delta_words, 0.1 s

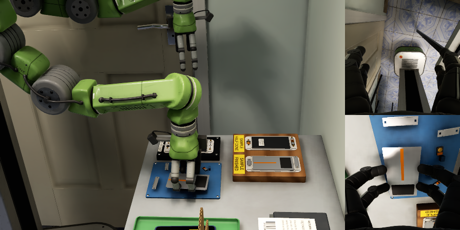R -18 754 956, 1 100 0, 19 0 98, 49, tips 18 -32 134, 18 32 135, -18 32 135, -18 -32 134. L -3 612 1402, 0 100 0, 9 0 -100, 126, tips 18 74 147, 18 -74 147, -18 -74 147, -18 74 147. Camera 780, -4 51 86, 100 8 0

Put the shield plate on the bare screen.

R up 9 away 20 ccw 1 close 15t500503499i500496498m500496498r500504499 L right 0 tipaway 0
